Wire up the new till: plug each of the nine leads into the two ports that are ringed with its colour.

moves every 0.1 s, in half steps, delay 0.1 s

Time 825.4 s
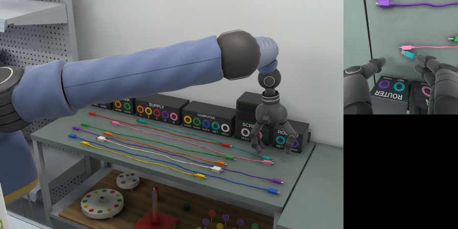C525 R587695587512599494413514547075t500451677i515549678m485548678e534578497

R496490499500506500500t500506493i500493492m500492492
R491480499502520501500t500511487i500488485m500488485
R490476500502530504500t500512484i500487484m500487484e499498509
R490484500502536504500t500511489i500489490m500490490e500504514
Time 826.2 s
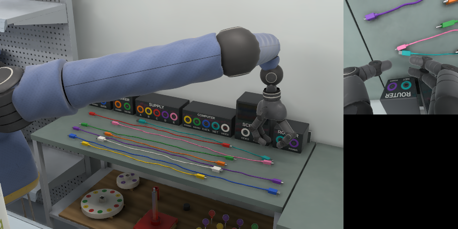C525 R585693587507599493433510574036t500469659i515527660m485527660e534575499

R496500499503538502500t500506500
R496502499503538502500t500506499i500498499m500499499
R494502498502538501500t500502500i500499500m500499500e501512508
R492502501502538501500t500502499i500497499m500497499
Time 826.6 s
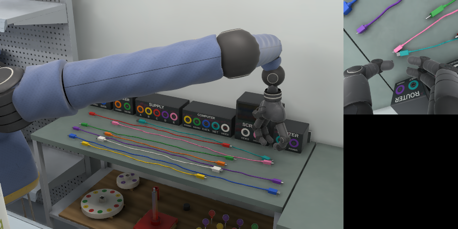C525 R585694587504600493456508590027t500474659i515524660m485524660e534578499

R492502501502538501500t500500501i500501500m500500501
R494502501504538501500t500500501
R496504499504538501500t500499500e499498504
R494502498503538500500m500501500
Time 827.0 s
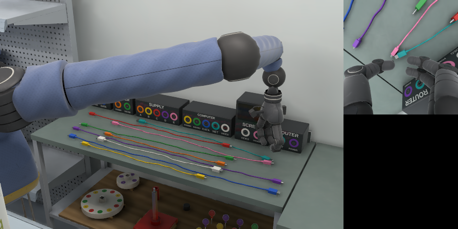C525 R584695587501600494483506598026t500475659i515523660m485523660e535580499

R493500500503538500500t500500499
R494502498503538500500e503514500
R494504498503538500500
R494504498503538500500
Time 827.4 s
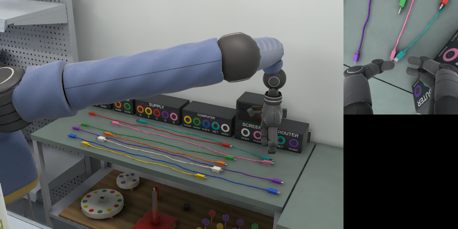C525 R583696587500600495511504599027t500474658i515524660m485524660e534579498

R494504498503538500500
R496502499503538500500
R494502501503538500500
R493504500503538500500e502516497
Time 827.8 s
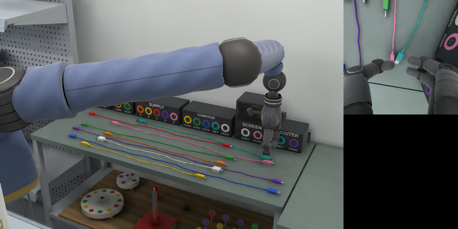C525 R583698587500600497539503592027t500474658i515524660m485524660e535582495

R493502500503538500500
R494502498503538500500
R494502498503532500500
hold
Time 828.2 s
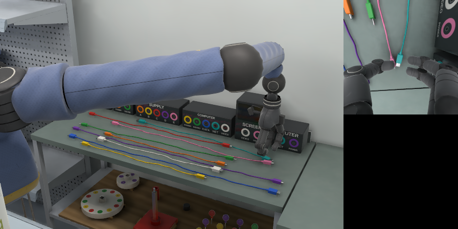C525 R582699587500600499563501578027t500474658i515524660m485524660e535584493

hold
hold
R487510505
R479526510
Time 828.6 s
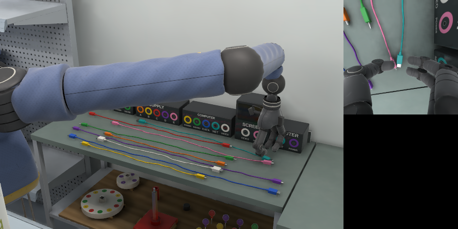C525 R582699587500600500568500573027t500474658i515524660m485524660e536585492

R481532509e501516516
R491528506e501512513
R494524501
R497520498
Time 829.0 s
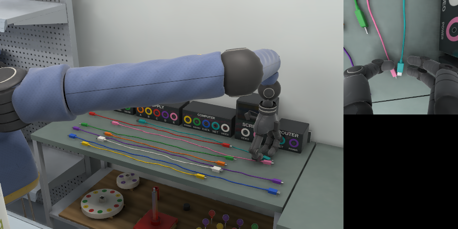C525 R579706589500600500568501573027t500474658i515524660m485524660e536587494

R498512499t500500501
hold
Rt500499503
R498508499501500498500
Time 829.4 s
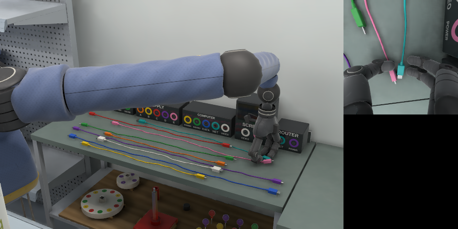C525 R578708589500600499568501573026t500476656i515524660m485524660e536589495

R498508499t500499504
Rt500498504
hold
Rt500498504
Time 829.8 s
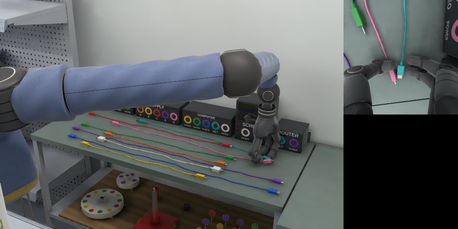C525 R578708589500600499568501573026t500476657i515524660m485524660e536589495

Rt500498505
R498506499
R498500499t500497505
R498496499
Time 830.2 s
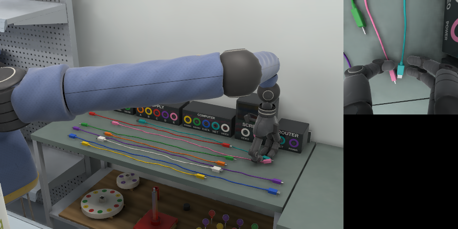C525 R579708589500600499568501573026t500476658i515524660m485524660e536588495

R498496499t500497504
hold
hold
Rt500498501
